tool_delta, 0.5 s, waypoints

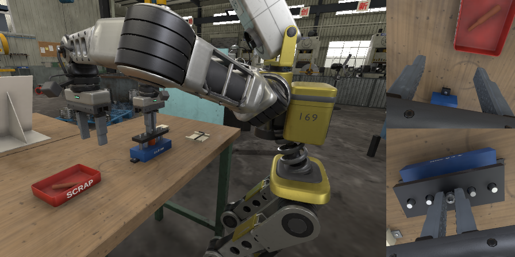R -150 236 678, 0 100 0, -51 0 -86, 12. L -253 189 473, 0 100 0, -85 0 53, 64. Base. Camera 1181, 1 32 95, 100 -2 0

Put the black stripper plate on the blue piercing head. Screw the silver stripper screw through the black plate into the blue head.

R500500502500500631488 L500500500 B500500500
